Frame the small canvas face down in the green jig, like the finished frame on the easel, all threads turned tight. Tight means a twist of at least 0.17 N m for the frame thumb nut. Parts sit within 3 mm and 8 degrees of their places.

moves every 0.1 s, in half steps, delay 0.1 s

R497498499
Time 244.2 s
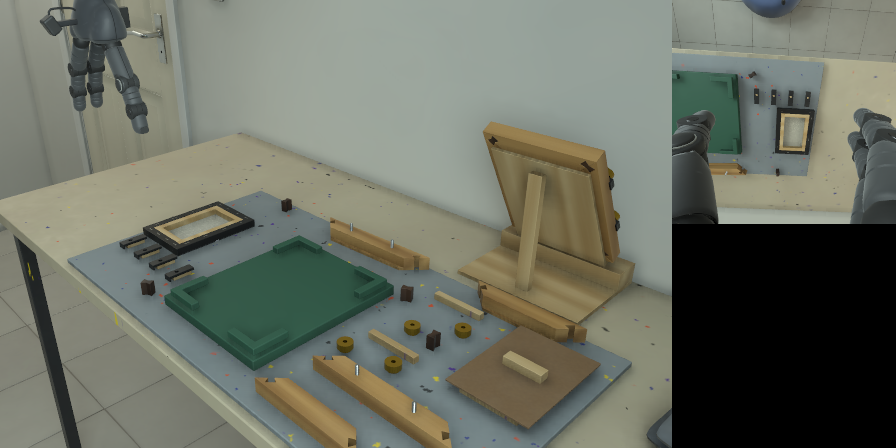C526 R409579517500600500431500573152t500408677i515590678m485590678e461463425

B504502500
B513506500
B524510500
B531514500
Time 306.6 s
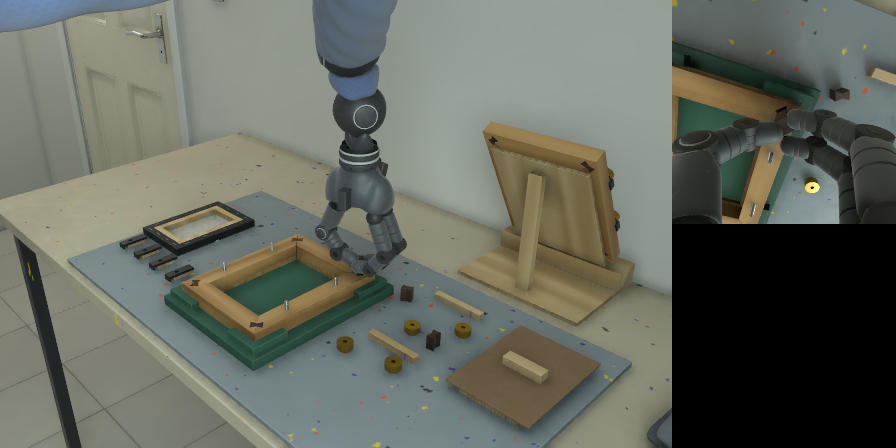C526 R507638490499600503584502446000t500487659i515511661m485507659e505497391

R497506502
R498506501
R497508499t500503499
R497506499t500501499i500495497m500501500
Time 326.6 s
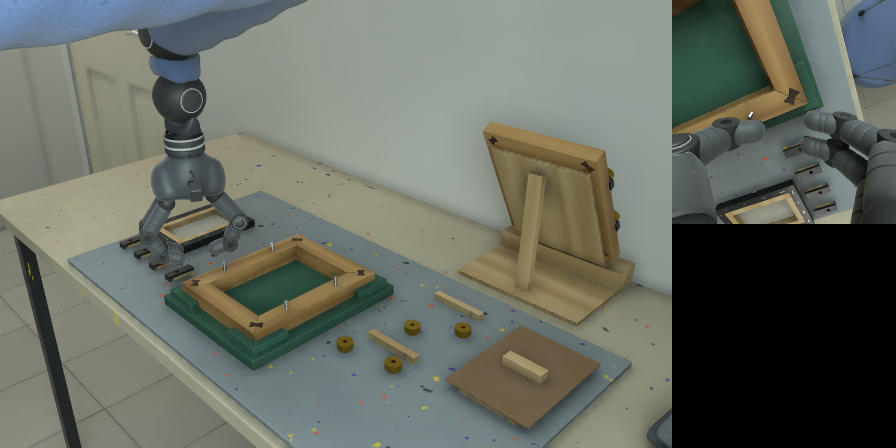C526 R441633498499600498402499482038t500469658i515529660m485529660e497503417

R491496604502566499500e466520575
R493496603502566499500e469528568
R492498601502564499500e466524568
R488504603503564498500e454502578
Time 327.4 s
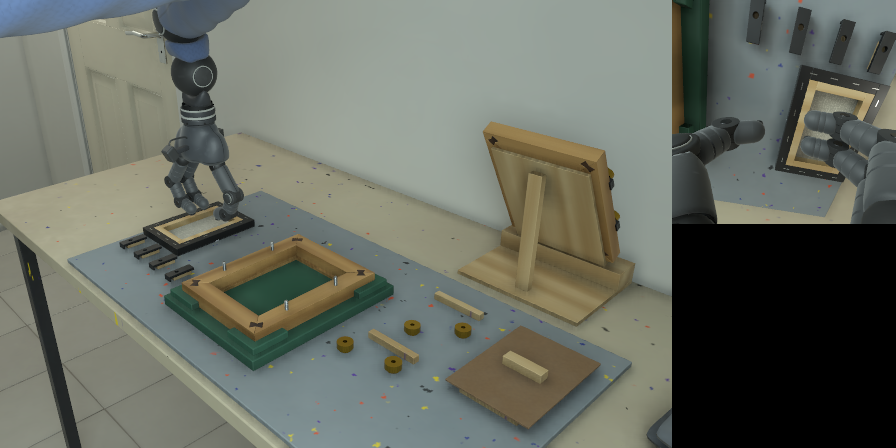C526 R438638540499600499426500567038t500469658i515529660m485529660e480511448

R498538520502518499500
R498520504
hold
hold
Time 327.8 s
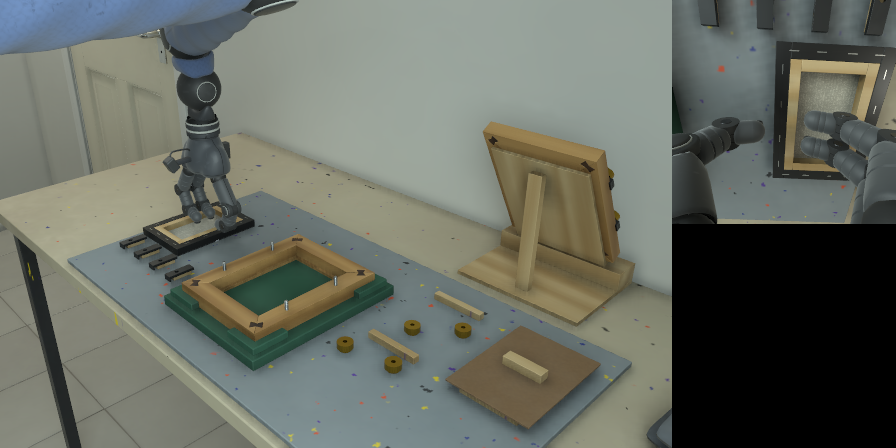C526 R438644543499600499432500573038t500469658i515529660m485529660e478516451

hold
R498512501501500497500
R498524504
R497526502
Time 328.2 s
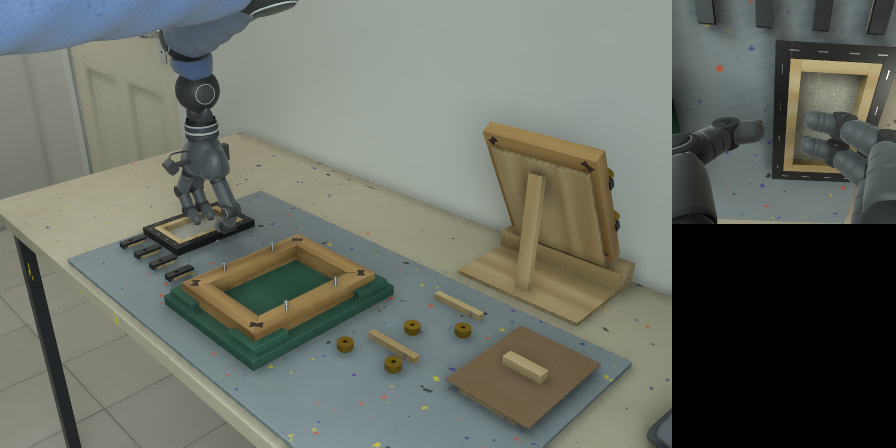C526 R438646543500600500432500573038t500469658i515529660m485529660e478516451

R497518502
hold
hold
R497496499
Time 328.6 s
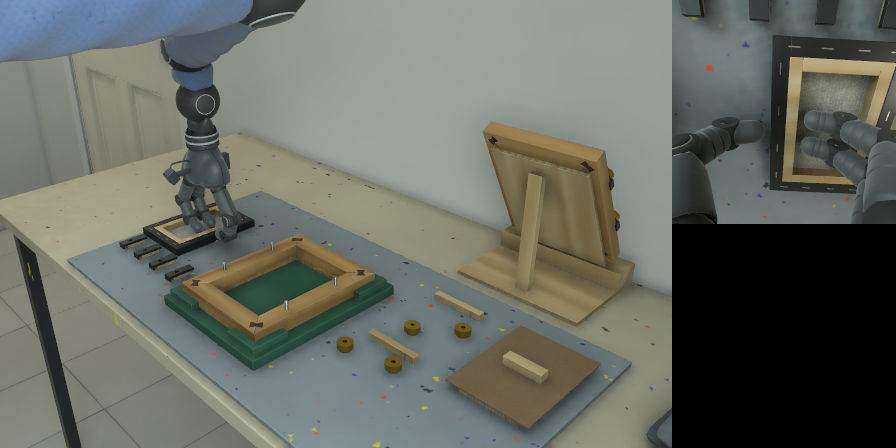C526 R438649543501600500432501573038t500469658i515529660m485529660e477519452

hold
Rt500505500i500496500m500496500
Rt500506500m500495500
Rt500505500i500496500m500495500
Rt500503500i500496500m500495500
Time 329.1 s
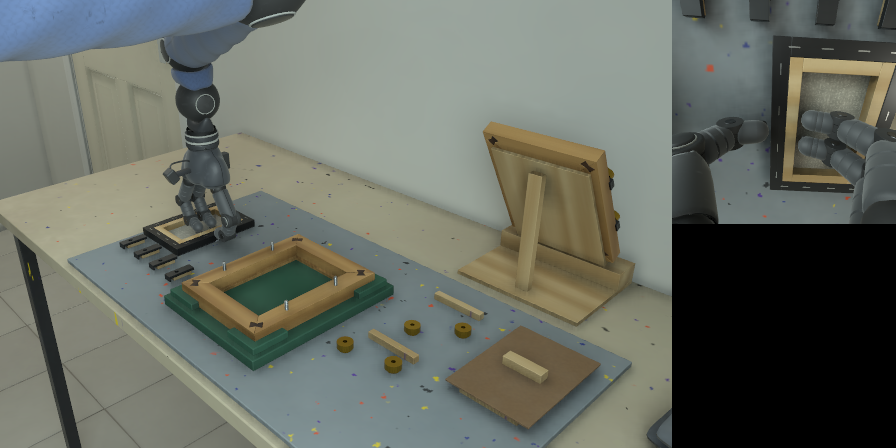C526 R438649543501600500432500573029t500474658i515526660m485525660e478519452

Rt500502500i500496500m500495500
Rt500502500i500496500m500495500
Rt500503500i500496500m500495500
Rt500499500i500496501m500501500
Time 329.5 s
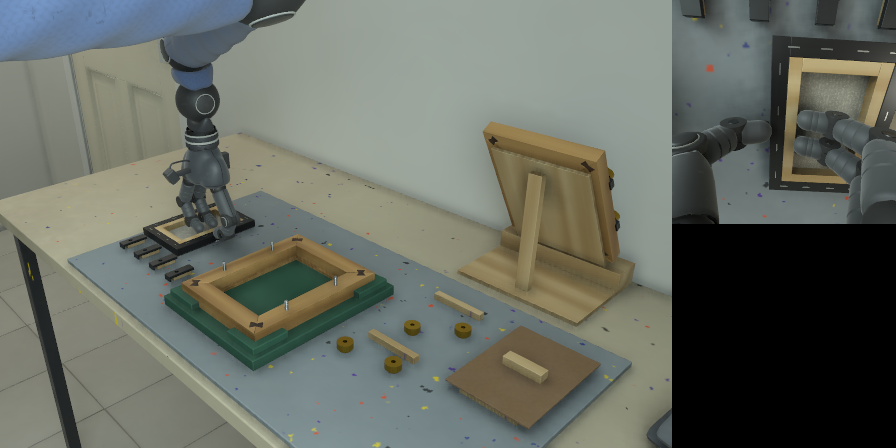C526 R438649543501600500432500573022t500476659i515521660m485521660e478519452

Ri500496501
Rt500501499i500500499m500498499
Rt500504499i500499499m500496499
hold
Rt500503499i500498499m500497499
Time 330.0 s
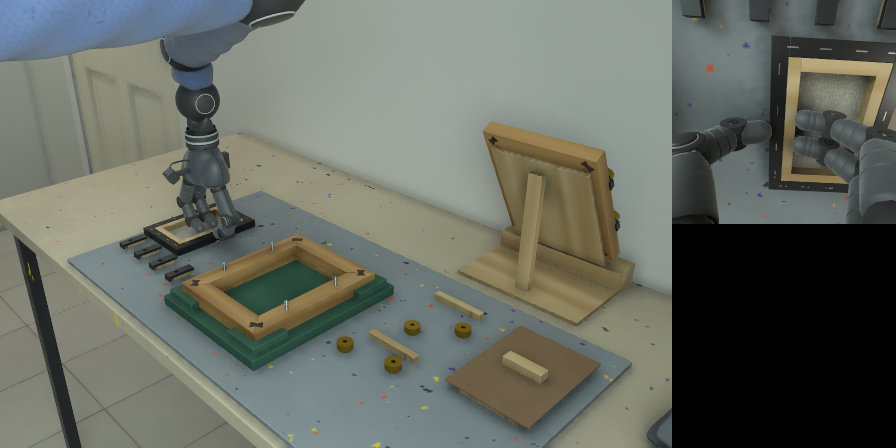C526 R438649543501600500432500573021t500476658i515520660m485520660e478519452

Rt500503499m500496499
R497498499
R497496499
R497494499
R498494501
R498492501t500504498i500497499
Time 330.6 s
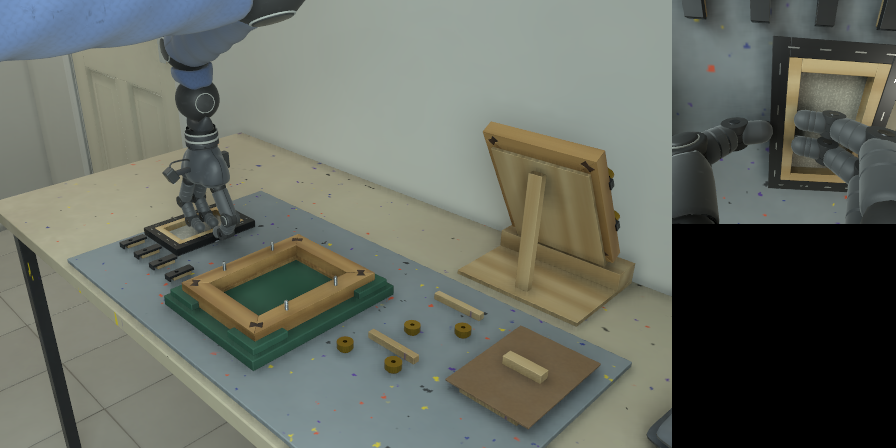C526 R438648543501600500432500573020t500477659i515519659m485519660e478519452

R497490499t500505498m500496498
R497488499m500495498
R497484499t500505498i500496499e500490500
R497478499t500506497m500494497e498486501
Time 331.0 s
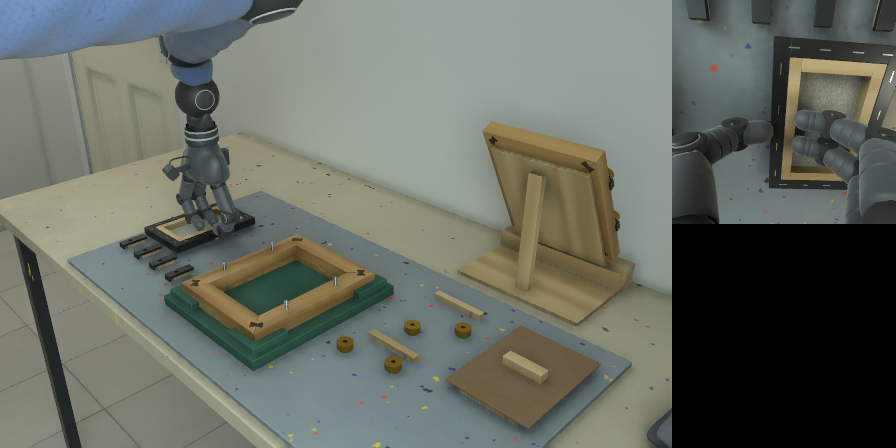C526 R438647543501600500432500573019t500477659i515519660m485519660e478518451

R497456499i500495498m500493497e501474497
R498432497
R508406483
R521396466
